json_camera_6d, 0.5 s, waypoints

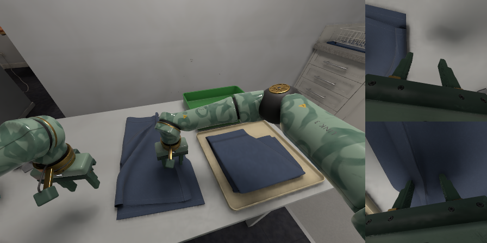R -39 168 576, 0 75 66, -97 17 -19, 54. L -284 184 414, 0 74 67, -99 9 -10, 54. Base. Head -15 42. Camera 526, 0 -74 -67
{"right": {"position": [-0.039, 0.168, 0.576], "rotation": [0.259, 0.641, -0.723, -0.966, 0.172, -0.193], "gripper": 0.054}, "left": {"position": [-0.284, 0.184, 0.414], "rotation": [0.131, 0.668, -0.733, -0.991, 0.086, -0.098], "gripper": 0.054}, "base": [0.000, 0.000, 0.000], "head": [-0.264, 0.732]}

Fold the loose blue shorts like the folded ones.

{"right": {"position": [-0.039, 0.168, 0.576], "rotation": [0.259, 0.646, -0.718, -0.966, 0.175, -0.191], "gripper": 0.047}, "left": {"position": [-0.284, 0.184, 0.414], "rotation": [0.131, 0.668, -0.733, -0.991, 0.086, -0.098], "gripper": 0.054}, "base": [0.000, 0.000, 0.000], "head": [-0.264, 0.732]}
